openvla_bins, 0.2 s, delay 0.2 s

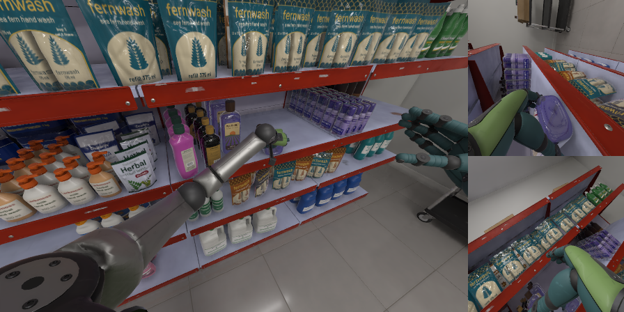R 318 -39 286, -81 -41 41, 57 -73 38, 96, tips 15 -12 123, 21 106 124, 4 106 125, -13 107 122, -28 104 102. L 186 -51 773, -15 14 98, -98 14 -17, 96, tips 16 14 122, 21 -107 124, 4 -107 125, -13 -107 122, -28 -101 104. Camera 465, 0 -79 -61

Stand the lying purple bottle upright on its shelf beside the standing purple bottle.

128 128 128 128 128 128 255 128 128 128 128 128 128 128 128 128 128 128 128 128 128 128 127 122 125 127 128 128 255 128 128 128 128 128 128 128 128 128 128 128 128 128 128 128
